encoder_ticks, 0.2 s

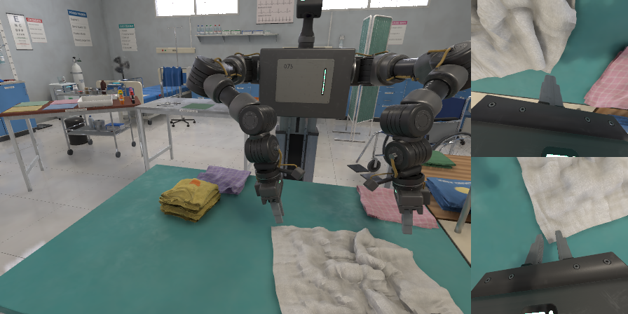R joints 92 11 -117 77 -49 14 74, 588 -56 838, 0 28 -96, 100 -6 -2, 25. L joints 98 20 -126 81 -66 4 49, 600 273 848, 7 18 -98, -98 21 -3, 0. Torso joints 719. Base. Camera 1242 -55 1277, -91 -18 -37, -19 98 0
3100,2171,717,2922,1487,2207,2888,25,3168,2276,619,2973,1296,2091,2610,0,719,0,0,2048

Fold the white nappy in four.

3106,2131,688,2881,1464,2226,2851,30,3153,2280,616,2960,1308,2088,2602,0,719,0,0,2048
